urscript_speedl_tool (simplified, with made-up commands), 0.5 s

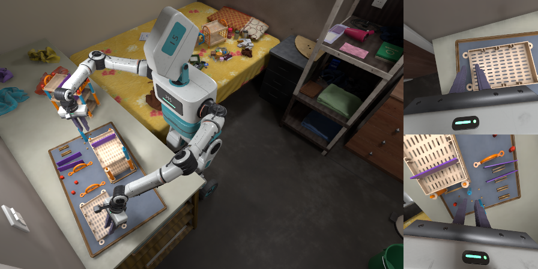R -627 1036 805, 1 100 0, -99 1 -13, 23. L -401 1152 300, -36 88 -29, -63 0 77, 27. Base. Camera 1218, 2 80 60, 100 -3 0

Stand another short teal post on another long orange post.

right: speedl(in_tool([-0.081, 0.094, 0.063, 0.00, 0.00, -0.42]), a=5)
right: rq_move(210)
left: speedl(in_tool([0.000, 0.000, 0.000, 0.00, 0.00, 0.00]), a=5)
left: rq_move(201)
set_base([0.000, 0.000, 0.000])
